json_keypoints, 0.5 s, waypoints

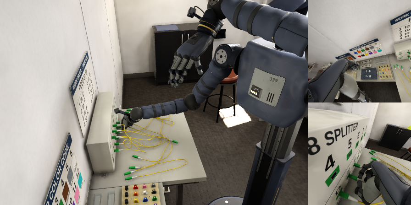R 472 -614 934, 39 -20 -90, -46 -89 0, 0, tips 18 38 105, 21 53 107, 6 43 71, -10 40 63, -21 39 57. L 433 -86 1471, 0 0 -100, -100 0 0, 96, tips 15 12 123, 21 -106 124, 4 -106 125, -13 -107 122, -28 -104 102. Base. Camera 863 419 1787, -44 -73 -53, -84 54 -5
{"right": {"points": [425.2, -590.5, 1041.8, 476.6, -605.5, 933.9, 467.3, -623.2, 933.8], "thumb": [17.8, 37.5, 104.8], "index": [21.2, 53.0, 106.9], "middle": [6.5, 43.4, 70.8], "ring": [-9.7, 39.9, 62.8], "little": [-21.3, 39.4, 56.5]}, "left": {"points": [433.0, -85.6, 1591.5, 374.9, -85.6, 1471.5, 490.9, -85.5, 1471.4], "thumb": [15.1, 12.0, 123.1], "index": [21.1, -105.7, 124.2], "middle": [4.0, -106.2, 125.3], "ring": [-12.5, -106.9, 121.6], "little": [-28.1, -104.4, 102.2]}, "base": [0.0, 0.0, 0.000]}

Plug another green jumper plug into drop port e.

{"right": {"points": [438.7, -593.6, 1043.7, 490.2, -608.6, 935.9, 481.0, -626.4, 935.9], "thumb": [18.6, 46.3, 100.4], "index": [20.5, 43.1, 101.9], "middle": [6.5, 43.5, 65.8], "ring": [-9.7, 40.0, 58.0], "little": [-20.9, 40.2, 53.2]}, "left": {"points": [433.1, -85.3, 1591.1, 374.9, -85.3, 1471.2, 490.9, -85.2, 1471.0]}, "base": [-0.1, 0.0, 0.000]}
